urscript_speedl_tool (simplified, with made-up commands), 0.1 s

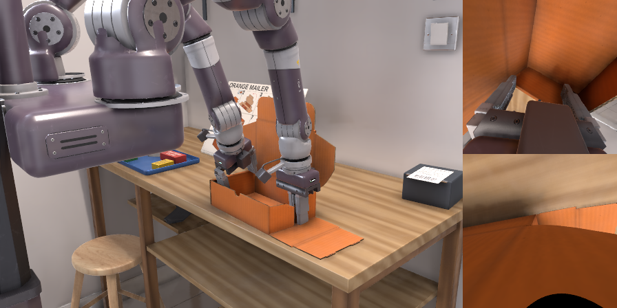R 149 411 920, 8 99 7, 59 0 -81, 6. L 11 368 1080, 14 88 46, -69 42 -59, 94. Base. Camera 428, -1 26 96, 100 3 0

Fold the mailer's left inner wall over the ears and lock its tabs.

right: speedl(in_tool([0.000, 0.000, 0.000, 0.00, 0.00, 0.00]), a=5)
right: rq_move(254)
left: speedl(in_tool([-0.008, -0.031, -0.039, 0.04, -0.02, -0.17]), a=5)
left: rq_move(0)
set_base([0.000, 0.000, 0.00])
